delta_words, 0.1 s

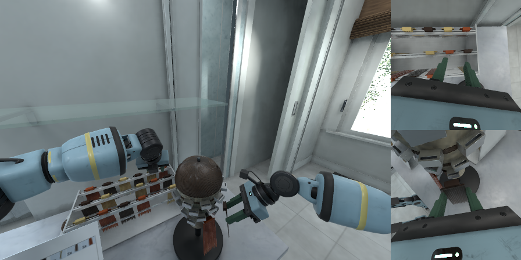R 118 428 330, -70 71 9, 14 1 99, 46. L -168 354 468, -11 85 51, 97 0 23, 39. Base. Camera 596, 0 34 94, 100 0 0

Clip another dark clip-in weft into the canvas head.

R left 8 down 2 away 4 tipaway 0 close 12 L right 23 down 16 away 22 tipnear 2 ccw 8 B500500500
